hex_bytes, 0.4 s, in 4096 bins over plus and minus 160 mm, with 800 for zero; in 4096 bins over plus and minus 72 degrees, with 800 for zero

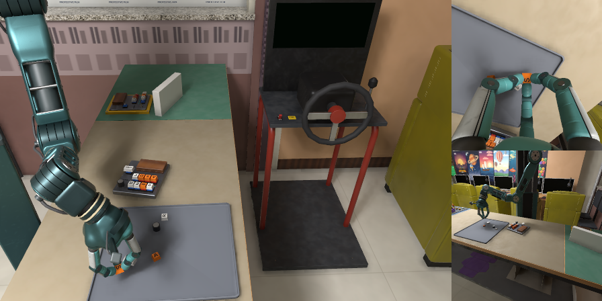R -232 636 456, 1 100 -3, -100 1 6, 10, tips 0 -15 152, 14 8 153, -7 4 152. Base. Camera 1495, 0 58 81, 100 -1 0

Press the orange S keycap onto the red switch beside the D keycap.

5F865D7108839B74CFFFF8008008007FD7F17FF800800800800800800
